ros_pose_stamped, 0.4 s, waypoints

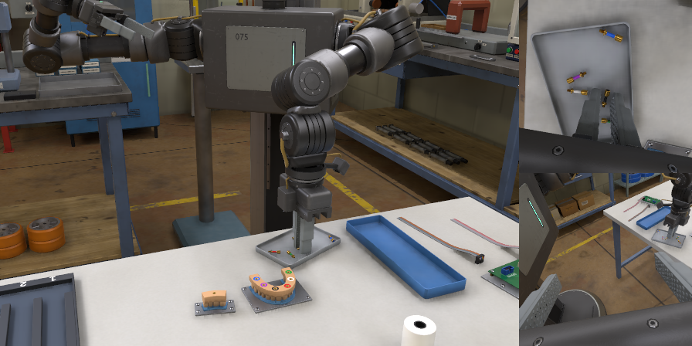R 379 -227 339, -8 90 -42, 99 13 10, 110. L 649 218 16, 1 0 -100, 77 64 0, 13. Camera 1464 377 480, -89 -26 -37, -28 96 0
right_pose: {position: {x: 0.3786, y: -0.2272, z: 0.3394}, orientation: {x: -0.534, y: -0.652, z: -0.387, w: 0.376}}
right_gripper: {position: 0.1100}
left_pose: {position: {x: 0.6490, y: 0.2184, z: 0.0160}, orientation: {x: 0.425, y: 0.905, z: 0.000, w: 0.004}}
left_gripper: {position: 0.0131}

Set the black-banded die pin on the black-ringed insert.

right_pose: {position: {x: 0.3786, y: -0.2267, z: 0.3395}, orientation: {x: -0.534, y: -0.652, z: -0.387, w: 0.376}}
left_pose: {position: {x: 0.6468, y: 0.2223, z: 0.0209}, orientation: {x: 0.388, y: 0.894, z: -0.085, w: 0.209}}
